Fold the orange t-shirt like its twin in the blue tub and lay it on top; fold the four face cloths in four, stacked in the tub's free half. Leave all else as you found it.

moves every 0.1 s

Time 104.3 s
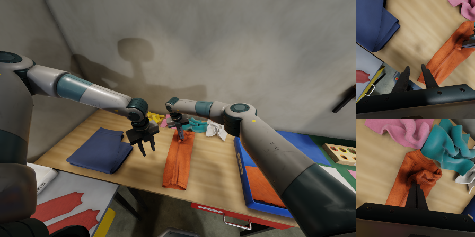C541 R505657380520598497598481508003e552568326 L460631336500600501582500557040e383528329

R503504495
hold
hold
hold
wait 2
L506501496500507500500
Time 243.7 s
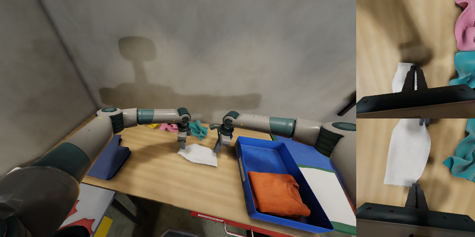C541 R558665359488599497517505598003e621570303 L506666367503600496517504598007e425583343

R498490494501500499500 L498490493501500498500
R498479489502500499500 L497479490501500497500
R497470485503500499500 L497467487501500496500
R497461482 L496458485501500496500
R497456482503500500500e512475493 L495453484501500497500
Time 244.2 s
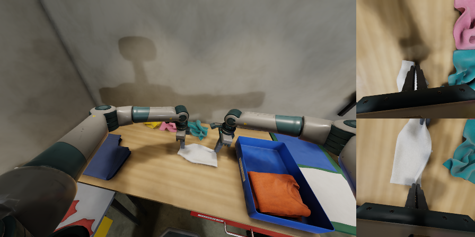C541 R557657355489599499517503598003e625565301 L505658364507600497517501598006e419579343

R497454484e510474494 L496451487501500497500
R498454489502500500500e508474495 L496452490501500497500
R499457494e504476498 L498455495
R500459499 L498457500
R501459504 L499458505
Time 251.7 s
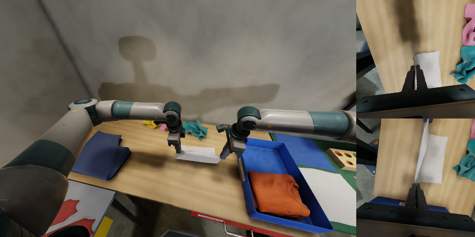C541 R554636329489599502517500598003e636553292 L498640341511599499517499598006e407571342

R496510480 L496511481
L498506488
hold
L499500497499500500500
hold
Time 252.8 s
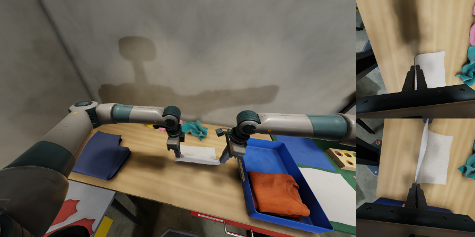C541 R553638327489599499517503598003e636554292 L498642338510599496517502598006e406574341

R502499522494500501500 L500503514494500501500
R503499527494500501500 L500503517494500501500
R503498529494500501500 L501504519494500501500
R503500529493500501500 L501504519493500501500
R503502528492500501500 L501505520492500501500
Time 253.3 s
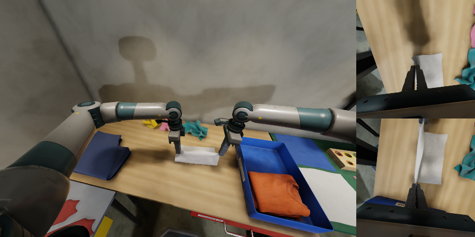C541 R554638338487599490517512598003e632555296 L498644345508599487517512598006e408574342

R503506528491500501500 L502505521491500501500
R504508529490500502500 L502506522490500502500
R504511528490500502500e476509520 L502507522490500502500
R504512527490500502500 L502508521490500502500e523503505
R503514525491500501500 L502510520490500502500
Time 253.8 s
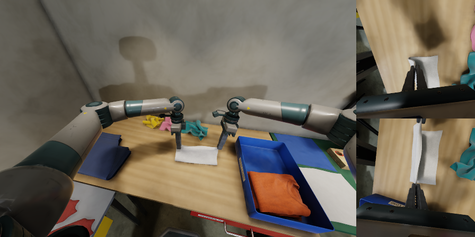C541 R556642349484596476517527595003e623558303 L499647354506596473517526595006e414576343

R502514523491500501500 L502510519490500501500
R503517521491500501500 L502513517490500501500
R503519520490500501500 L502515516491500501500
R503520518490500501500 L502516514491500502500
R502521515490500501500 L501516513491500502500
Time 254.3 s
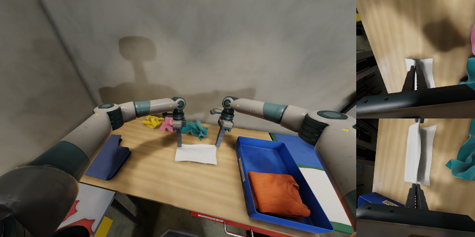C541 R557650358483591462516540590003e611565311 L500653361504591459516539590006e424579344

R501522512492500501500 L501516510492500502500
R501523510493500501500 L501517509493500502500
R501524508494500501500 L501518507494500502500
R501524508494500501500 L501518506494500501500
R501520506494500501500 L500515505494500501500
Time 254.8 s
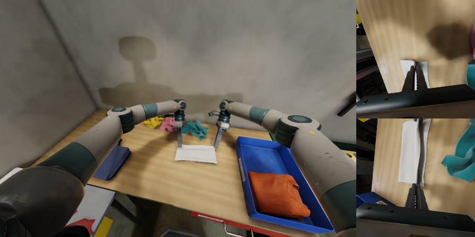C541 R558659362480586453515550585003e598574316 L501660365502587450515549586006e435583343

R501515504495500500500 L500511503495500501500
R500508501 L500506501
L500503499498500501500
L500500499
R500499498500500500500
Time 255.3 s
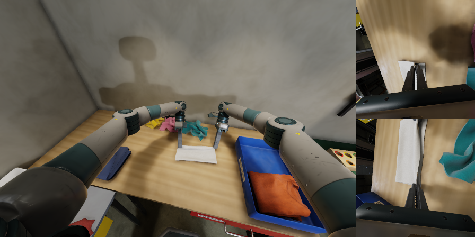C541 R558663363480584450515553583003e591578318 L501663366501584446515553583006e441585343

L499499499
hold
hold
R501496499500500500519 L499496500500500500516
R502493501501500500521 L498492502501500500518
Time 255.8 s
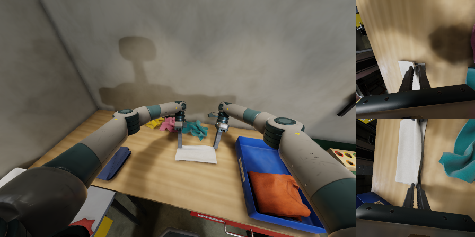C541 R558662363480584450515553583024e591578318 L501662366501584446515553583025e442585343

R504487503503500499500 L498487505503500499500
R504482505506500499500 L498482507506500499500
R505478505508500499500 L498479507508500498500
R503476505509501498503 L498476507509500498500
R501477503508506496500 L494476505510500498500
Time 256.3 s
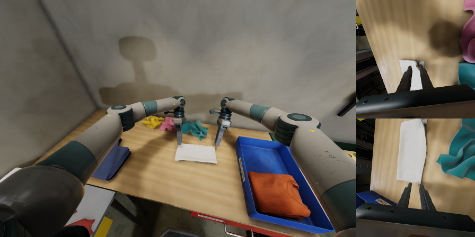C541 R560656366482589457516546588027e597572317 L500655369503589454516545588024e436581344

R497479501507511495500 L490476503510500498503
R492480499506516493500 L484477501511500497500
R488481497506518493503 L478477500511500497500
R484481496506519493500 L472477499511500497500
R481482495506519493500 L467477498511500497500
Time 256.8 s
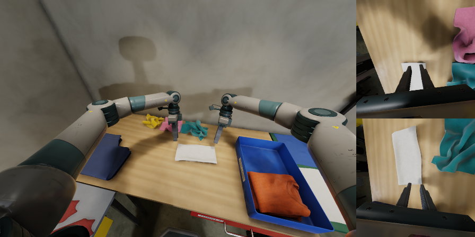C541 R556648366482594469539535585030e607564313 L493646370506595468517531594027e420574344

R478483494506519493500 L463478497511499497500
R475484493506519492503 L461479497511500497500
R473485493506519492500 L460480497511500497500
R472486493506520492500 L460480497511500497503
R471488493506520493500 L460482497511499497500
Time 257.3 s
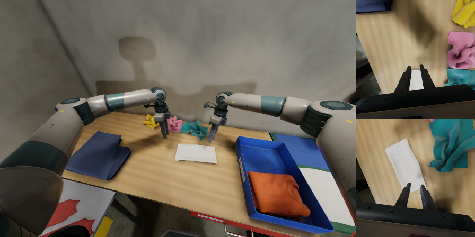C541 R546642364487597481564523574033e609557313 L478639369510598484518514597030e399569339

R471490493507519493503 L462483498511499497500
R471492494507519493500 L465485499510500497500
R471495494506519493500e482484509 L469487500510500498500
R471498494504520494500e478489511 L472489500507500499500e472492484
R469501494503521495500 L474490499
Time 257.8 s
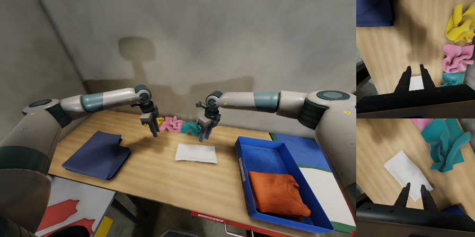C541 R535640362493599492583510555036e605550316 L464633370514599497517501598030e382566331

R465505494502521497500 L475490499
R461509495502522497504 L476491499
R458513495502522498500 L476492499500500500500
R456514494502522497500 L477492499
R457515494502522497500 L478493499
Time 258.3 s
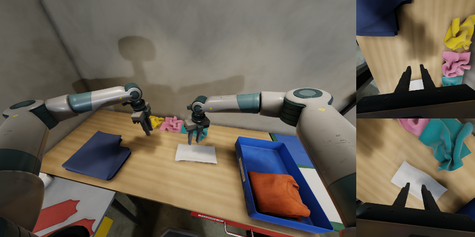C541 R519645360496600496596505528040e593551321 L455631370514599498517500598030e374563326

R459515495502522497500 L480493500
R464515496502522498500 L483494500
R469513497502522498504 L486495500
R476510497502522498500 L489496499
R483507498502520498500 L492497499
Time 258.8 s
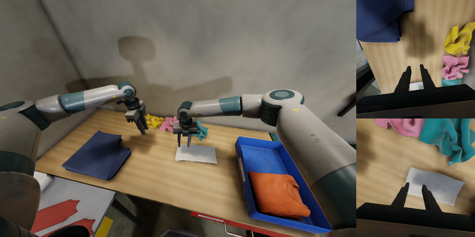C541 R506651359499600499600501498044e580554325 L448629370514599498517500599030e370562322

R490504498501515498500
hold
hold
hold
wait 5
R502499499 L502499498
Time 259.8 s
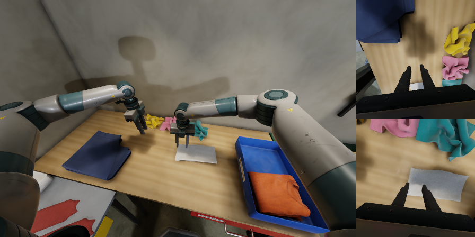C541 R504652359500600499599500488044e576555325 L447629370514599497517500598030e369562322

hold
R502499498
hold
hold
hold
R501506498e498502500
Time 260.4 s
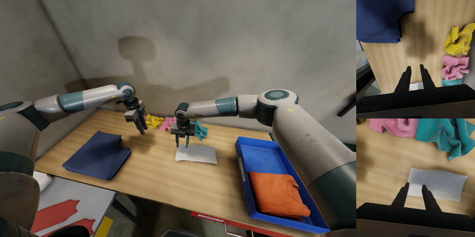C541 R504652359500600499599500488044e577555325 L448629370514599497517500598030e369562322

R501515498
R501527497
R500535496500500501497
R501536496
R501530496
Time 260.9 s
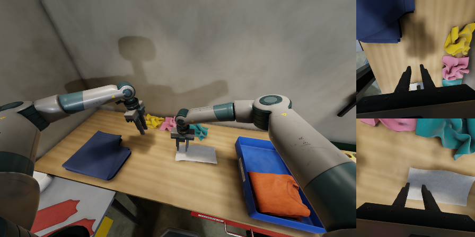C541 R504662358500600499599500488041e575560325 L448629370514599497517500598030e369562322

R501519497501500500500
hold
hold
hold
hold
hold
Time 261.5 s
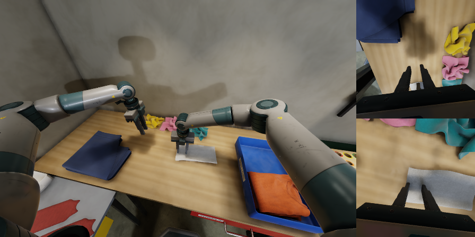C541 R504666358500600500599500488041e575563325 L448629370514599497517500598030e369562322

hold
R501502498500500500492 L501498499
R502502498500500500490
R504502498500500500490
R505502498500500500490
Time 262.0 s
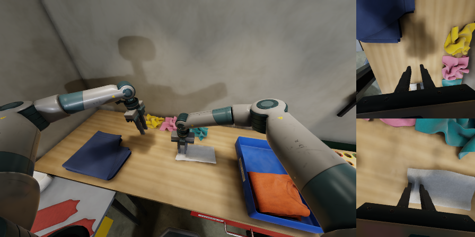C541 R505666358500600500599500488024e575563325 L448629370514599497517500598030e370562322

R507502498500500500490
R508502498500500500490
R509503498500500500491
R508503498500500500493
R507502498499500500495
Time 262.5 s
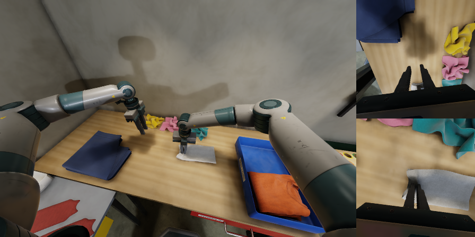C541 R507666358499600500599501488006e577563325 L448629370514599497517500598030e370562322

R506502498
hold
hold
hold
R502502498500500499510
R501502498500500499516
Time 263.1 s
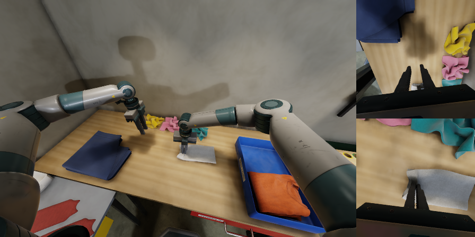C541 R507666358499600500599501488012e578563325 L448629370514599497517500598030e370562322

R499502498
R497502499500500500511
R495501499
R493501499500500500511
R493500499
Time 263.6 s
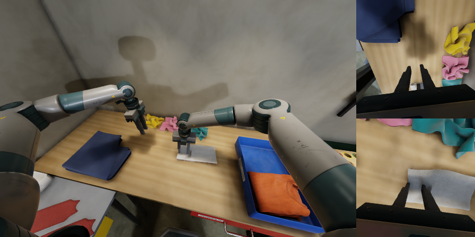C541 R506666358500600500599500488041e576563325 L448629370514599497517500598030e369562322

R494499499500500500503
R495492499
R496486499500500500503
R494486499500500498500
R492491500500500496503
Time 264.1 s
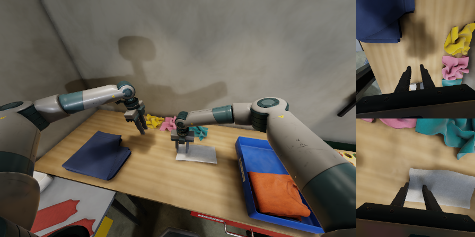C541 R504663358501600499599499488047e574562325 L448629370514599497517500598030e369562322

R490496500499500494500
R490499501499500494500
R493499500499500495500
hold
R500499499
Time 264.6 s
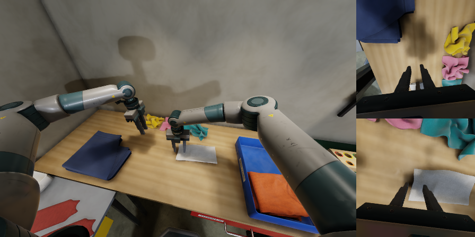C541 R500663358508600498599492488050e566561326 L448629370514599497517500598030e370562322

hold
hold
hold
R503504499
R505508498
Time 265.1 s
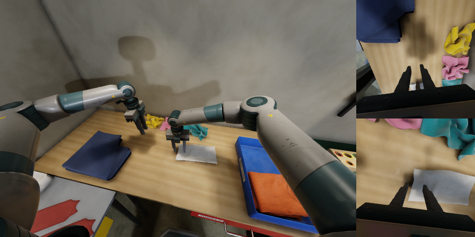C541 R501663359508600498599492488050e566561326 L448629370514599497517500598030e370562322

R507512498
R507512498501500500500
R505509498
R503504498
hold
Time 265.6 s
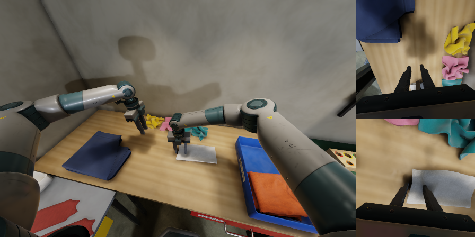C541 R502667358508600499599492488050e567563326 L448629370514599497517500598030e370562322

hold
hold
R504501498500500500491
R506500498500500499482
R507500498499500498500
R507501498499500497490
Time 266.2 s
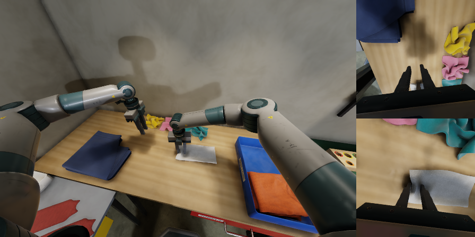C541 R504667358510600499599490488023e567563326 L448629370514599497517500598030e369562322

R508501498499500495500
R508501498500500495490
R509501498500500495500
R509502498
hold
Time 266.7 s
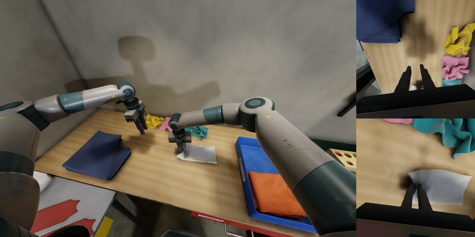C541 R507667358515599498598484488015e566563326 L448629370514599497517500598030e370562322

hold
hold
R502501498500500499490
hold
R501502498500500500494
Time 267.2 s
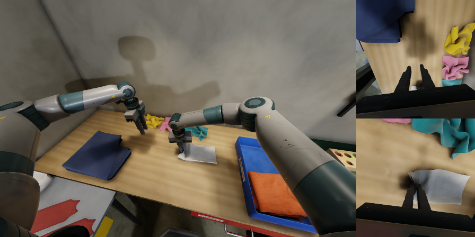C541 R507666358517599498598483488011e565562327 L448629370514599497517500598030e370562322

R501502498500500501494
R501502498500500501494
hold
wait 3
R502497498500499502500
R504491498500499504500
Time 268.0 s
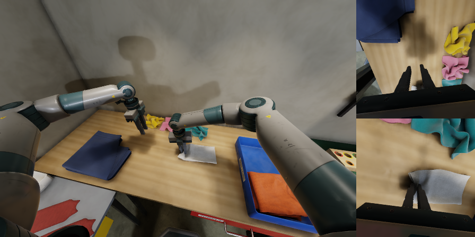C541 R507666358516599498598484488011e566562327 L448629370514599497517500598030e370562322

R508482497500500505500
R512474497500500506500
R514470497500500506500e528478497
R515469497500500506500e531479496 Le501500501
R516472497501500507500
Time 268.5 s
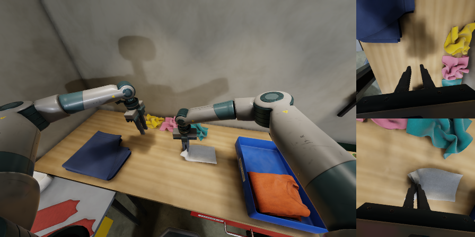C541 R511658357509600499599491488009e576555325 L448629370514599497517500598030e369562322

R517476496501500509500
R519479497501500510500
R521482497501500511500
R523483497501500512500
R525485497501500512500
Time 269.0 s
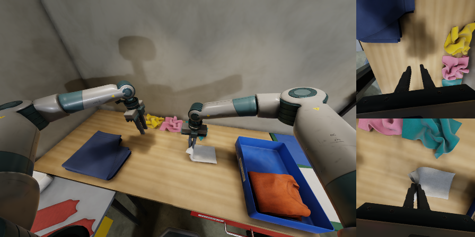C541 R518649356496600501599504488009e593551321 L448628370514599497517500598030e369562322

R525488496501500511500
R526491496501500511500
R527496496501500512500
R528500496501500514500
R529505495501500516500
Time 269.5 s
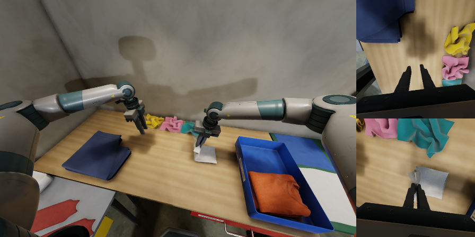C541 R529646355480598502597520488009e612553312 L448628370514599497517500598030e369562322

R530508495502500516500
R529511496502500516500
R527512496502500516500
R525516496502500515500
R522518497502500514500
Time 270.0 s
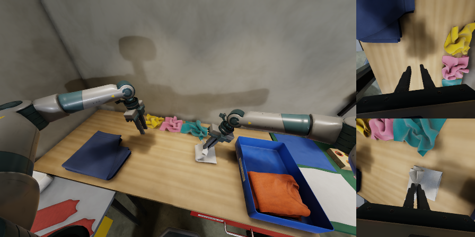C541 R539650354459591504591541489009e629563298 L447628370514599497517500598030e369562322

R520521497502500513500e521525475
R517523498502500512500e516526478
R514520498502501512500e512525481
R510516498501501511500e510525482
R506509498501501508500e506520487
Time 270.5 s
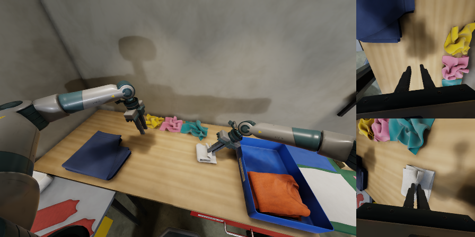C541 R546659353445583506582556490008e636573289 L447628370514599497517500598030e369562322

Re502512494
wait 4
R500499499
hold
R499499499
hold
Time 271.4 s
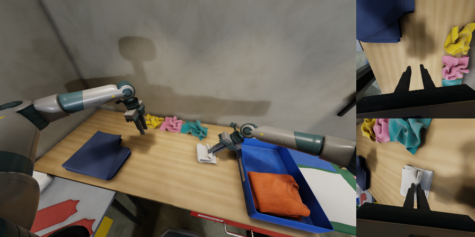C541 R546660353442581507580559490008e637575287 L447629370514599497517500598030e369562322

hold
hold
R501499499500499498510
R503499499500500496518
R506499499499500495500
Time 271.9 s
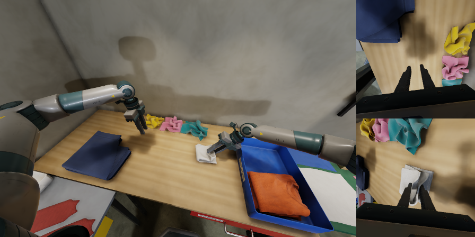C541 R547660353444582507582557490026e637575288 L447629370514599497517500598030e369562322

R508499498499500494500
R512499497499500491500
R515498497499500489500
R519499496499500486500
R522499496499500486504
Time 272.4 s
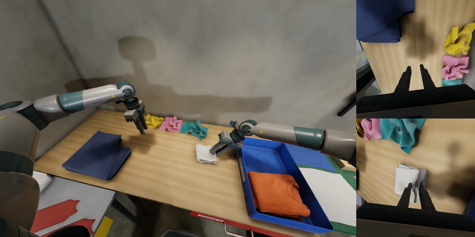C541 R552660353455589506588545489028e636570290 L447629370514599497517500598030e369562322

R522500496498500485500
R520499497498500485508
R515494497498500486500
R511488497499500488508
R507480497499500489500
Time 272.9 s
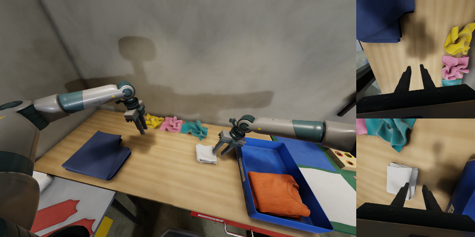C541 R559658351472596503595528488047e634563293 L447629370514599497517500598030e369562322

R506476498499500489509
R505475498499500489500
R505479498498500490500
R503486498499500492500
hold
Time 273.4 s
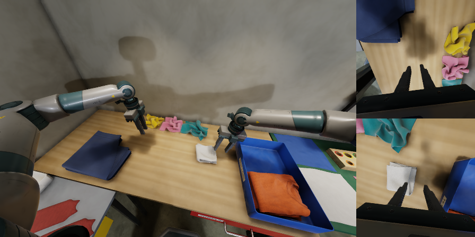C541 R561650351485599502598515488055e631555297 L447629370514599497517500598030e369562322

hold
hold
hold
R492504500500500500504
R484510501500500500509e487505512
R477519501500501499500e480510518 Le503501502
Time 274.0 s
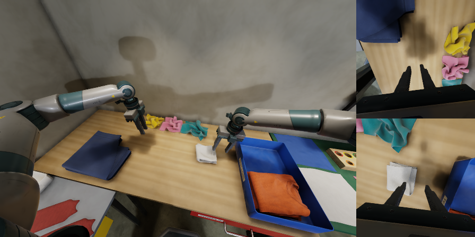C541 R559651351486599502598514488064e629554299 L447628370514599497517500598030e369562322

R476524501e477513519
R482528500
R490531499500501500500
R497529499
R500524499
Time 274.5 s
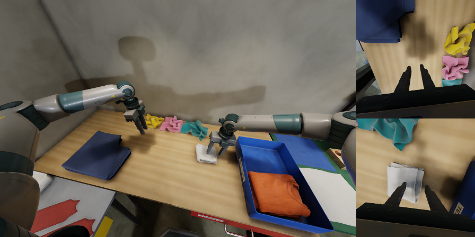C541 R552662352487599501598513486064e623561304 L448629370514599497517500598030e369562322

R500515499
hold
hold
R501502499
hold
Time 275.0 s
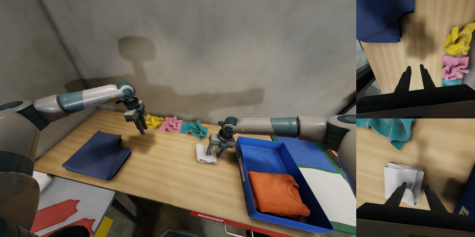C541 R552666352486599502598514486064e623563304 L447629371514599497517500598030e369562322

hold
R498502499500500500489
R496502499500500501479
R494502500500500503500
R494502500501500504490
R492502500501500505500
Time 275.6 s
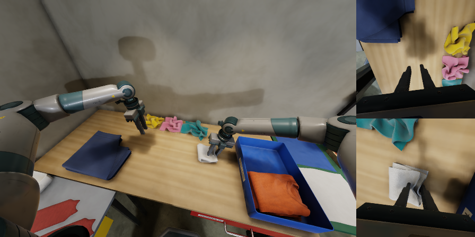C541 R551666352483599502598517486034e623564303 L448629371514599497517500598030e369562322

R493502499501500506490
R492502499501500507490
R493503499501500507490
R494503499500500505490
R497503499500500503491
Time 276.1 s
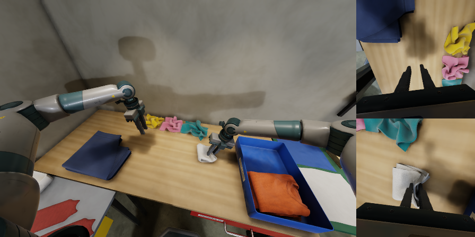C541 R548665353475597504596525486018e625566301 L447629371514599497517500598030e369562322

R498503498500500501491
R499503498500500500493
R499503498500500500493
R499503498500500500493
R499503498500500500493
R499503498500500500494
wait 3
R500503498
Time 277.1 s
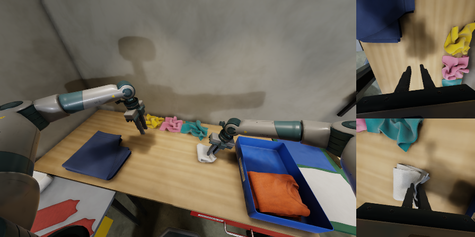C541 R547665353474596504595526486013e626567301 L447629371514599497517500598030e369562322

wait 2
R497497499500499502500
R494490499500499505500
R492480500500500507500
R492472501501500508500
R494467501501500507500e509488494
